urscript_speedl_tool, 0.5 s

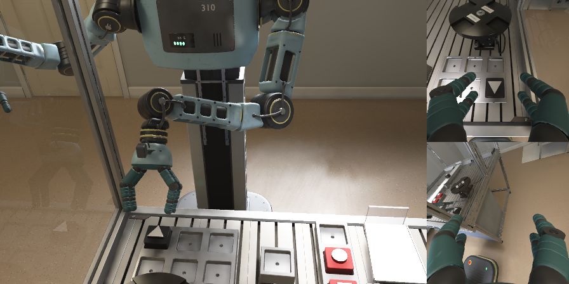R -595 461 777, 29 58 -76, -94 34 -10, 112, tips 19 -66 131, 19 66 131, -19 66 131, -19 -66 131. L -173 588 576, -8 73 -68, -99 0 12, 72, tips 19 44 131, 19 -44 131, -19 -44 131, -19 44 131. Camera 1501, -4 59 80, 100 6 0

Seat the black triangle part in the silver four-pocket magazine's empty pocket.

speedl(in_tool([0.000, 0.000, 0.000, 0.00, 0.00, 0.00]), a=5) # right
rq_move(0) # right
set_thumb([0.000, 0.000, 0.000]) # right
set_index([0.000, 0.000, 0.000]) # right
set_middle([0.000, 0.000, 0.000]) # right
set_ring([0.000, 0.000, 0.000]) # right
speedl(in_tool([-0.026, -0.013, 0.094, 0.01, 0.00, -0.01]), a=5) # left
rq_move(142) # left
set_thumb([0.000, -0.026, 0.000]) # left
set_index([0.000, 0.023, 0.002]) # left
set_middle([0.000, 0.023, 0.002]) # left
set_ring([0.000, -0.023, 0.002]) # left
